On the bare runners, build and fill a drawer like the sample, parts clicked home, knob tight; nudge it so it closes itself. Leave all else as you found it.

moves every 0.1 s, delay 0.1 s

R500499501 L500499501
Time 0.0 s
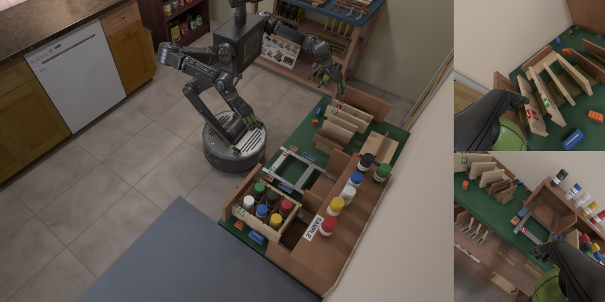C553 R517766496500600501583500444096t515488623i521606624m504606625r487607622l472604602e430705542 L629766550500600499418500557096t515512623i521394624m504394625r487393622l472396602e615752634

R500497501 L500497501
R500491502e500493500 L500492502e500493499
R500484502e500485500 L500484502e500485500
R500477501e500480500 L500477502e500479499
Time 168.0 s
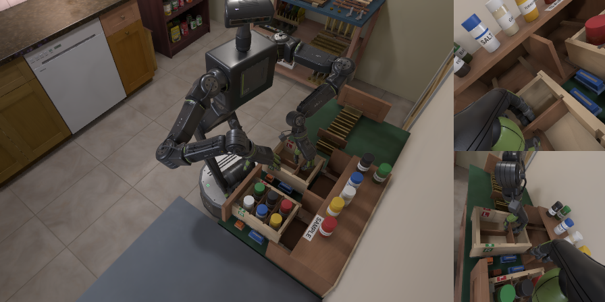C553 R529741413500600501597500522096t515488623i521606624m504606625r487607622l472604602e444730419 L579781442490599497431495572024t514473624i521434626m504434625r490460566l479461560e620704511

Lm500499501
L501498502t501501501i503499500m503498501
L501492502t501501500
L501484502m502499500
L505477506499504500500
L511474512499508499500
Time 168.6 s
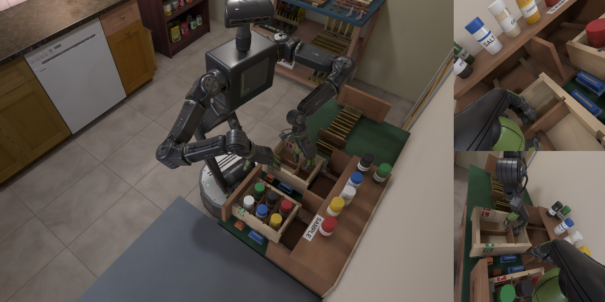C553 R529741413500600501597500522096t515488623i521606624m504606625r487607622l472604602e444730419 L579776442490599497431495573026t514473624i524433626m506433625r490460566l479461560e621701513

L517481518499513499500
L520489522500517499500e520488536
L523494524500518499500e519490539
L523494523499518499500e518493542
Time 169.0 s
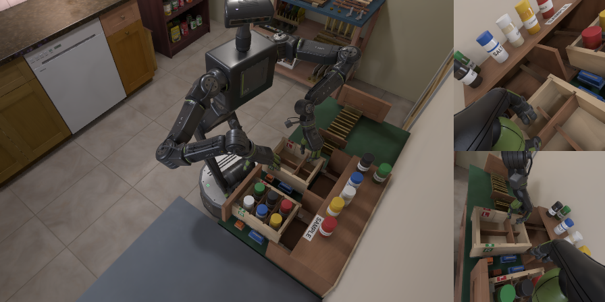C553 R529741413500600501597500522096t515488623i521606624m504606625r487607622l472604602e444730419 L587770450491600498448497585026t514474624i524433626m506433625r490460566l479461560e630696528

L522495523499518499500e516495543
L522496524500518499500e513496543
L522496523499518499500e509494541
L523498523499518499500
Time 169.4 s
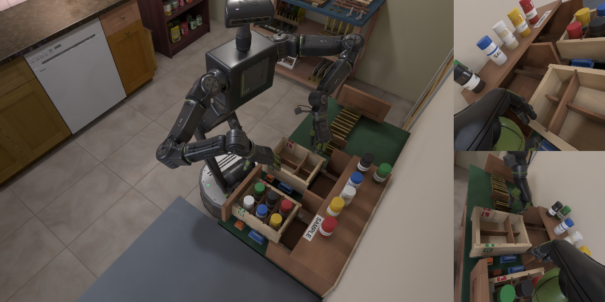C553 R529741413500600501597500522096t515488623i521606624m504606625r487607622l472604602e444730419 L596768460492600499472499596026t514474624i524433626m506433625r490460566l479461560e635693546

L523499524500518498500
L523501524500518498500
L522502524500519499500e502504533
L522503524500519499500e501508531
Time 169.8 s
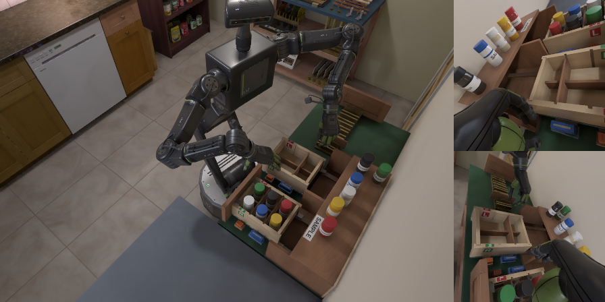C553 R529740413500600501597500522096t515488623i521606624m504606625r487607622l472604602e444730419 L606768469494600500499500600026t514474624i524433626m506433625r490460566l479461560e636693562

L522504523499519498500
L522506523499519498500
L522506524499519499500
L522507524500519499500
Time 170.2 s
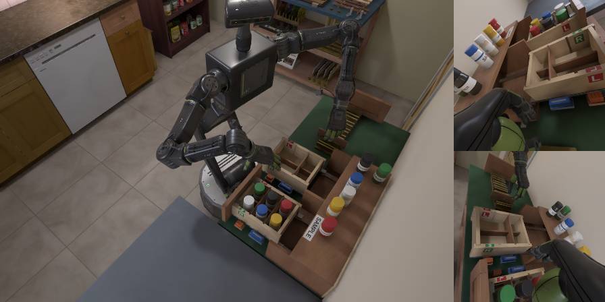C553 R529740413500600501597500522096t515488623i521606624m504606625r487607622l472604602e444730419 L616770479496600500525501597026t514474624i524433626m506433625r490460566l479461560e636698574

L522508524500519498500
L521509523499518498500
L520511522499517499500
L517513519500516499500
